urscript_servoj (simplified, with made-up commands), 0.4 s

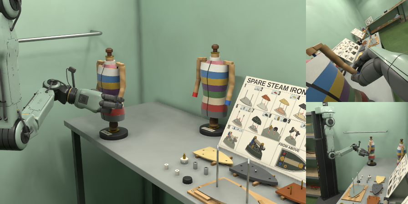R joints -79 -8 114 -74 -91 152, 398 323 177, 81 48 -33, 51 -86 -1, 15, tips 20 37 149, 31 70 151, 8 71 149, -14 52 68. Torso joints 620. Base. Camera 480 -1196 598, 4 96 -27, 100 -5 -2
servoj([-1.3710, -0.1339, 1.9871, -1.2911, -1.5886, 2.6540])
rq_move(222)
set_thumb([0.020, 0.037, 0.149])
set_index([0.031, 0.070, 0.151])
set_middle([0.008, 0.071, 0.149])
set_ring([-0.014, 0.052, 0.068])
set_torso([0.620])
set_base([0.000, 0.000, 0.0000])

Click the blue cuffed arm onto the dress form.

servoj([-1.3679, -0.1305, 1.9787, -1.2896, -1.5859, 2.6566])
rq_move(255)
set_thumb([0.025, 0.075, 0.133])
set_index([0.027, 0.049, 0.142])
set_middle([0.007, 0.057, 0.142])
set_base([0.000, 0.000, -0.0004])
